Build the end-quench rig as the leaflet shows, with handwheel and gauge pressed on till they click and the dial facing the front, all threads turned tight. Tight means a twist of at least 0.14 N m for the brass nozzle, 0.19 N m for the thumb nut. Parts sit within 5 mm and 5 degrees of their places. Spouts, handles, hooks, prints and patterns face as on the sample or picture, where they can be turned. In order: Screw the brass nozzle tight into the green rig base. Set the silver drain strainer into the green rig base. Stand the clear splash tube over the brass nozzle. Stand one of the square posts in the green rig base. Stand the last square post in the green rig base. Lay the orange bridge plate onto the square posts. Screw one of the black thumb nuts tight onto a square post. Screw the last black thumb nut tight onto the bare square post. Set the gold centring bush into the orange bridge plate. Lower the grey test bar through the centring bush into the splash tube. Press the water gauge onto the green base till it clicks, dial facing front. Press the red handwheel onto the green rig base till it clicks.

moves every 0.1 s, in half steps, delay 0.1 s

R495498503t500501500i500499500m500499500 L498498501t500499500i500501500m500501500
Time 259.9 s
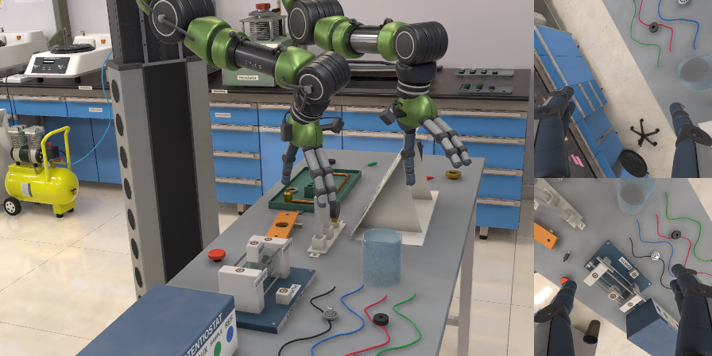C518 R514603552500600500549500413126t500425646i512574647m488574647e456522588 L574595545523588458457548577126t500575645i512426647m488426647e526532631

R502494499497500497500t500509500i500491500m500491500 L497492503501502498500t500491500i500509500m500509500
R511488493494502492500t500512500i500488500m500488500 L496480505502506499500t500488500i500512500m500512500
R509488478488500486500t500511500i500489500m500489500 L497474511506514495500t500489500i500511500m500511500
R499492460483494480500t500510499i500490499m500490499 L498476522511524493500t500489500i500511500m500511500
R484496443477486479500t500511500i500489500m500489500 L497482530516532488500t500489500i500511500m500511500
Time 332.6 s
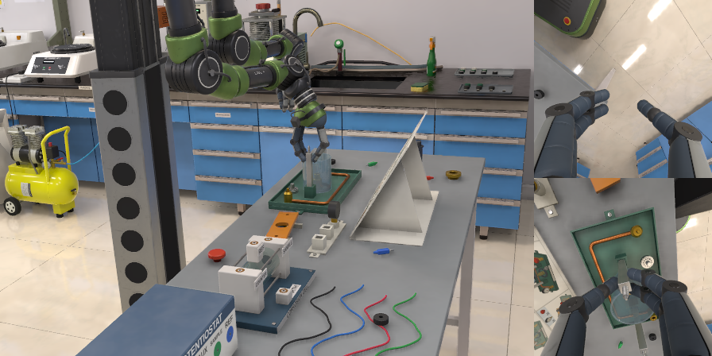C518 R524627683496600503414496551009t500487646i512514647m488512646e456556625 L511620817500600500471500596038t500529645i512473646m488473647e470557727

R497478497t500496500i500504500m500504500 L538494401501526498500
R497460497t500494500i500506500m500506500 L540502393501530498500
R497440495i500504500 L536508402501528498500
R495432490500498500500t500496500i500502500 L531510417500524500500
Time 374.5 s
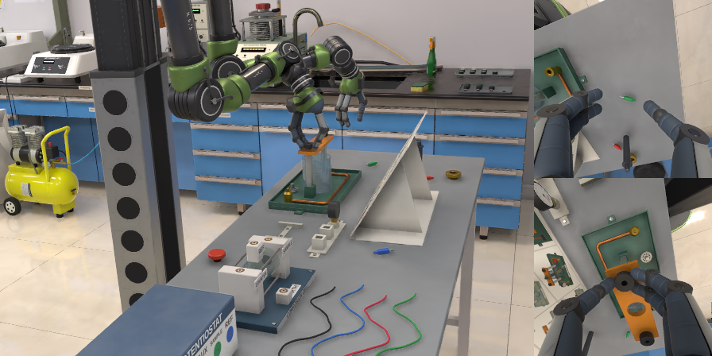C518 R524617682500600500419500559020t500481646i512519646m488518647e456572625 L563622760500600500571500571056t500537645i512464647m488463646e467573724

hold
R497498497502500501500t500502500i500499500m500499500
R496498499502498501500t500501500i500499500m500499500
R486498504502486501500t500498500i500502500m500502500
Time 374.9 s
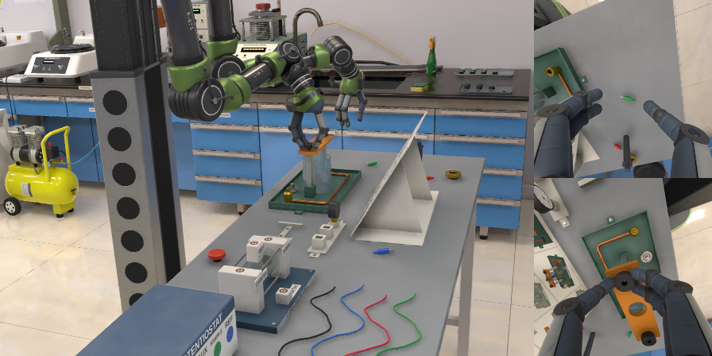C518 R524617682500600500419500559020t500481646i512519646m488518647e456572626 L563622760500600500571500571056t500537645i512464647m488463646e467573724

R473500507500472500500t500497500i500503500m500503500
R459500496500460500500t500496500i500504500m500504500
R453500484500456500500t500493499i500508500m500508500
R447502482500454500500t500495499i500505500
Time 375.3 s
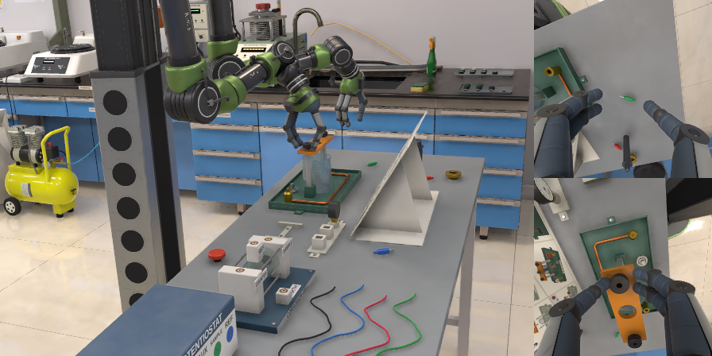C518 R520617683500600500411500546032t500473647i512522647m488521647e454572623 L563622760500600500571500571056t500537645i512464647m488463646e467573724

R448502491500456500500t500499498
R458500508500454500500i500501500
R472500523502454501500t500504499
R492498533502454501500t500504499
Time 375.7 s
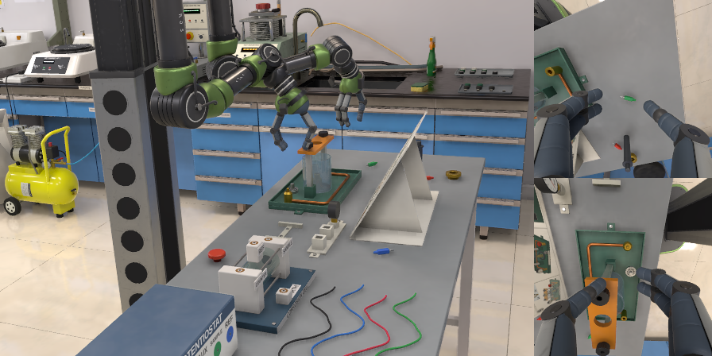C518 R512618681500600499402500521041t500469645i512527647m488527647e448573615 L563622760500600500571500571056t500537645i512464647m488463646e467573724

R510498536502454501500t500502500
R528500525500454500500 L499500502
R538500507500454500500
R541500483502456501500t500495501
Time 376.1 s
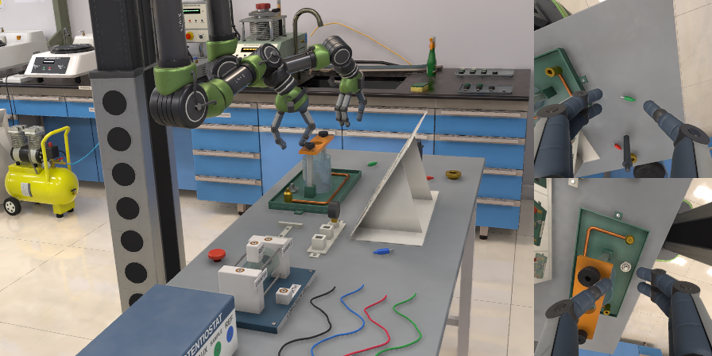C518 R514617686500600500400500495033t500477644i512527647m488527647e448573615 L563622761500600500571500571056t500537645i512464647m488463646e467573724

R539500461502456501500t500493502
R527500445501456498500t500491502
R511502436501458498500t500494502
R486502444500472500500
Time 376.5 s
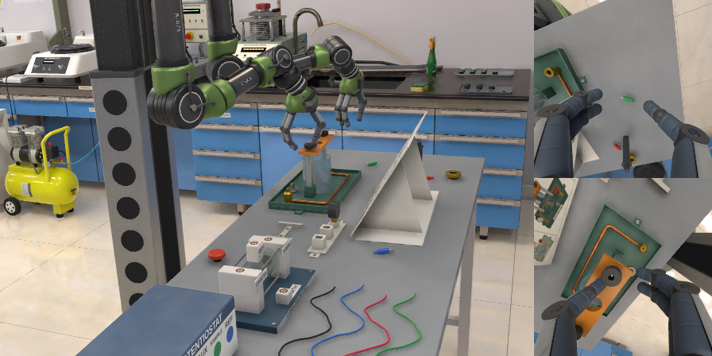C518 R520617682500600500405500469043t500466646i512527647m488527647e446573613 L563622761500600500571500571056t500537645i512464647m488463646e467573724

R466502461500486500500t500503500
R455500491t500506499
R454500515t500508499
R466500536t500508499
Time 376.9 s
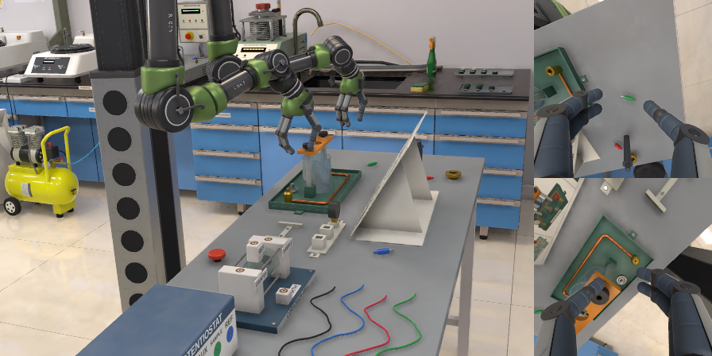C518 R515618675500600500408500460043t500467646i512527647m488527647e440572607 L563622760500600500571500571056t500537645i512464647m488463646e467573724

R485500552t500505499
R511500547
R531500534t500498500
R541500508t500496501
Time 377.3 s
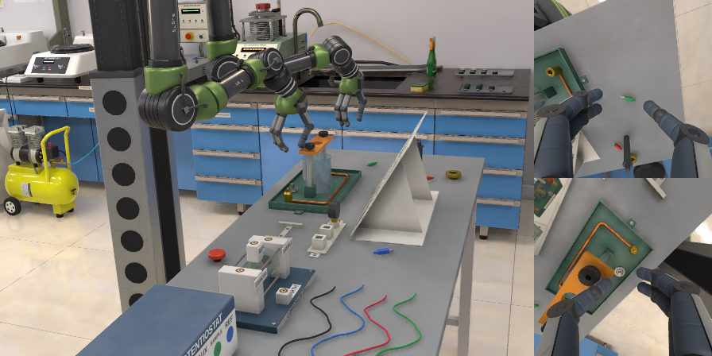C518 R513618683500600500408500460033t500477644i512527647m488527647e442572608 L562622760500600500571500571056t500537645i512464647m488463646e467573724

R543500483t500493502
R533500460t500491502
R522500446t500490502
R528502456t500498500
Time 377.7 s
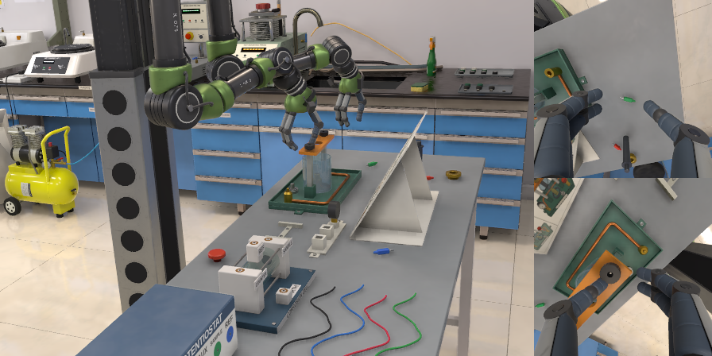C518 R519617682500600500409500459042t500467646i512527647m488527647e445572612 L562622761500600500571500571056t500537645i512464647m488463646e467573724

R536502484t500503500 L497496495502500501500
R540498520t500504500
R530498547
R509498567t500503499
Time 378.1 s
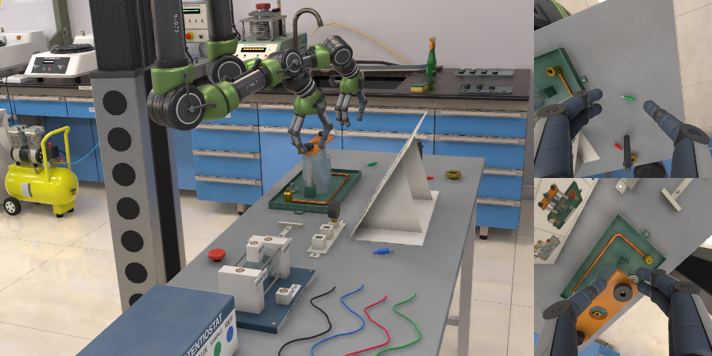C518 R525618679499600500408500460040t500469646i512527647m488527647e446573613 L563622760500600500571500571056t500537645i512464647m488463646e468573724

R491500572
R471498541
R461498503
R460500467i500494499
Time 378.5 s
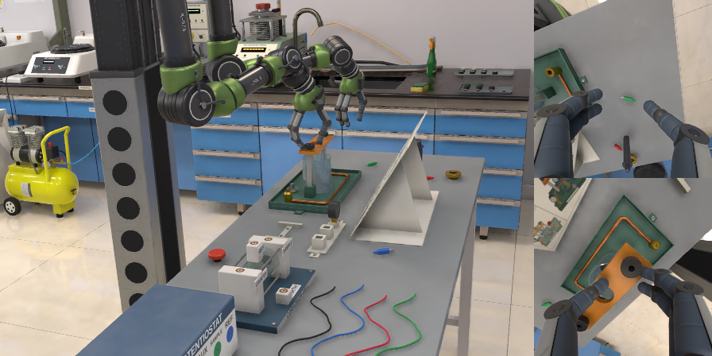C518 R524618689500600500408499460040t500472645i512530647m488528647e451573619 L563622760500600500571500571056t500537645i512464647m488463646e467573724

R468500447i500498500
R480498435
R493498433i500501500
R519500458
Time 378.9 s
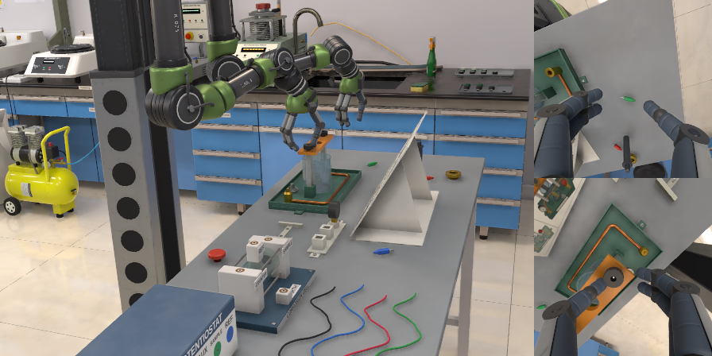C518 R520617681500600501408500460043t500467646i512527647m488528647e445573612 L563622761500600500571500571056t500537645i512464647m488463646e467573724

R540502485t500507499
R539500503t500507500
Rt500502500 L498500499
hold
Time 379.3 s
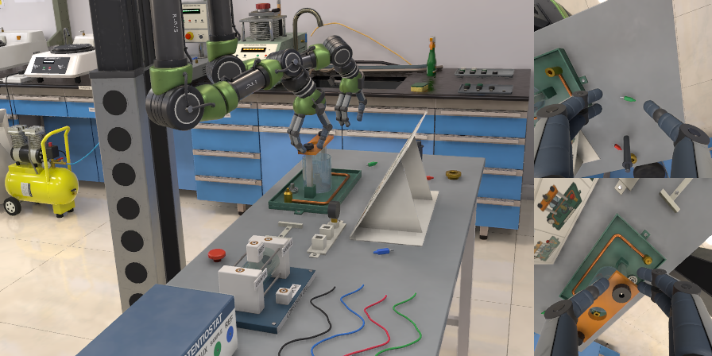C518 R525618678499600500408500460038t500473645i512527647m488528647e445573613 L563622760500600500571500571056t500537645i512464647m488463646e467573724

Rt500499500
Rt500499500
hold
R501498511
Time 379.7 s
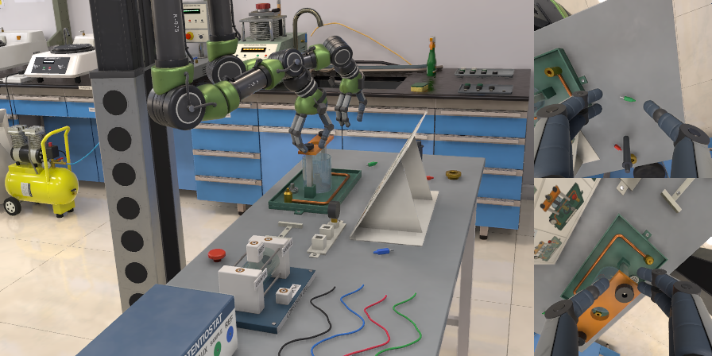C518 R525618678500600500408500460038t500472646i512527647m488528647e446573614 L563622760500600500571500571056t500537645i512464647m488463646e467573724

R509498532501498498500
R507498554
R495500572
R478498560
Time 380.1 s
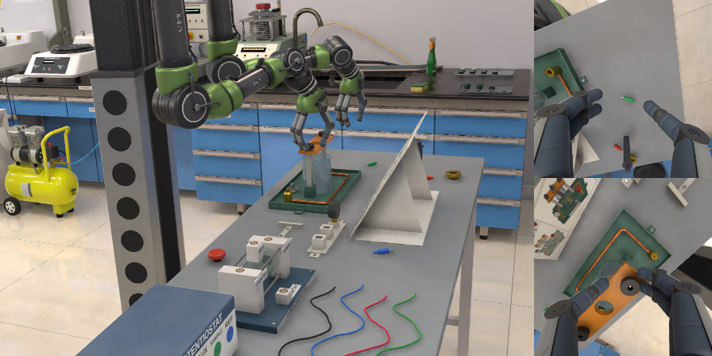C518 R527618684500600500409500459039t500472646i512528647m488530647e448573616 L563622760500600500571500571056t500537645i512464647m488463646e467573724

R465498525
R461500484i500493499
R463500456i500496500
R473498442i500499500
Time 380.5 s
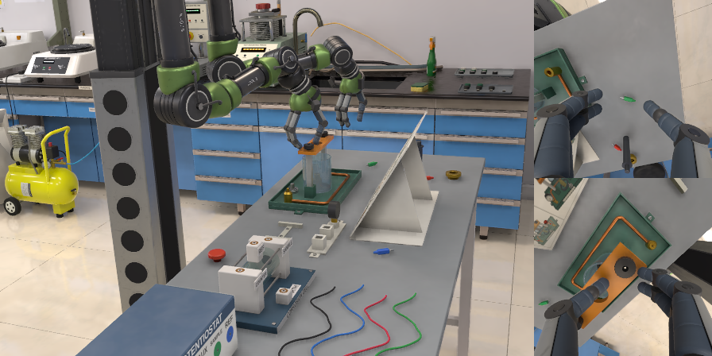C518 R522618687500600500409500459038t500472646i512528647m488528647e449573617 L563622761500600500571500571056t500537645i512464647m488463646e467573724

R485498431
R506500443
R532502470
R544500507t500507499
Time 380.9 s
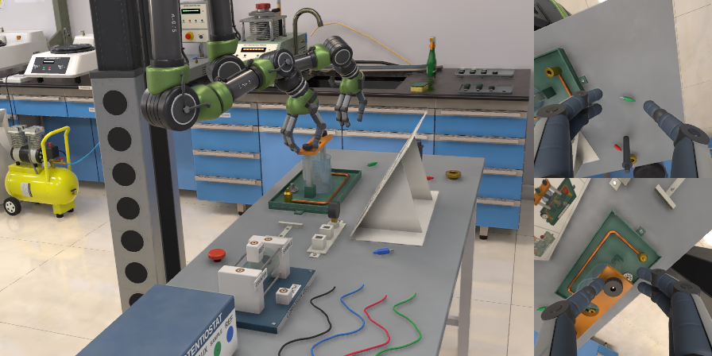C518 R520618678500600501409501459042t500468646i512527647m488528647e443572610 L563622761500600500571500571056t500537645i512464647m488463646e468573724

R541498537
R522498559t500501500
R501498573
R480498561t500499500
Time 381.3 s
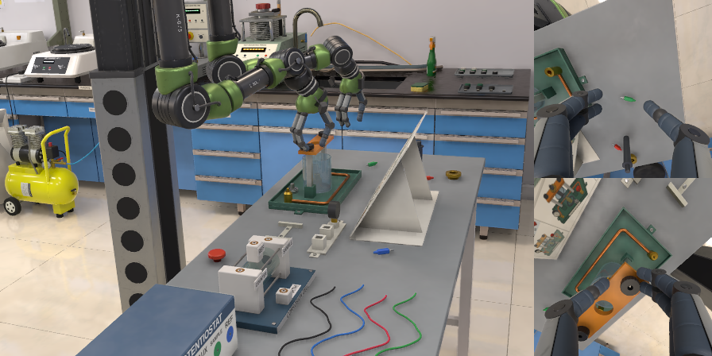C518 R527618684500600500409500459039t500473645i512527647m488530647e448573616 L563622760500600500571500571056t500537645i512464647m488463646e467573724

R463498526m500496499
R459500490i500491499
R464500460m500499500
R473498442i500498500
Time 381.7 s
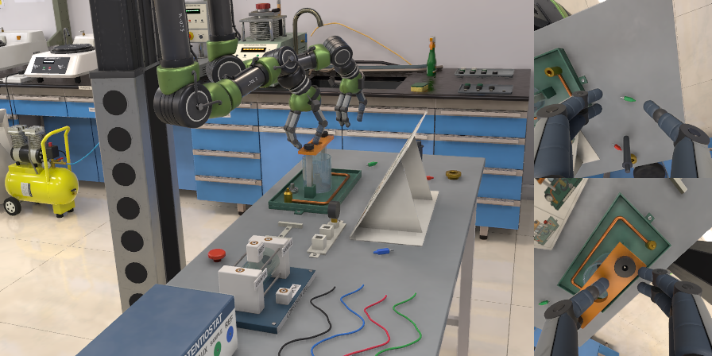C518 R521618687500600500409500459038t500472645i512528647m488527646e449573617 L563622760500600500571500571056t500537645i512464647m488463646e467573724

R483498430
R505500441
R533502468
R545502503t500510499
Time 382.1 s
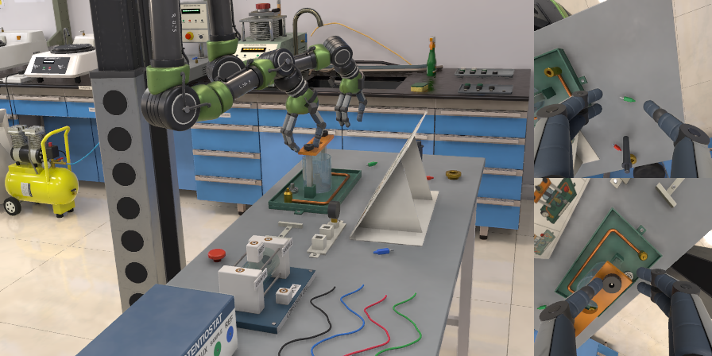C518 R520617678501600501409501459044t500465646i512527647m488527647e443572610 L563622761500600500571500571056t500537645i512464647m488463646e468573724

R542498535t500505499
R523498557t500501500
R499498573
R480498561
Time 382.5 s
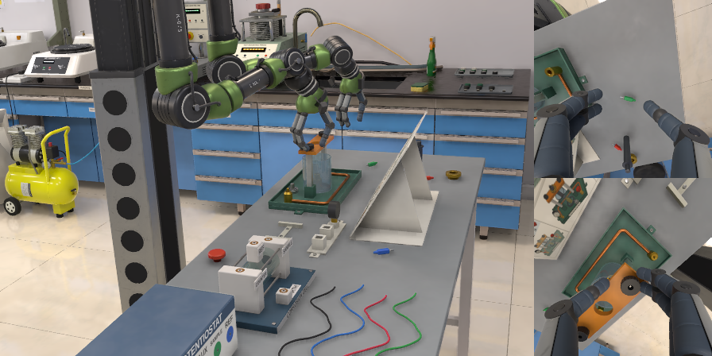C518 R527618683500600500409500459039t500473645i512527647m488530647e448573616 L563622760500600500571500571056t500537645i512464647m488463646e468573724

R463498526m500496499
R468500495t500503499
R488502465t500509498i500490498m500495499
R504502459t500517495i500487496m500489497
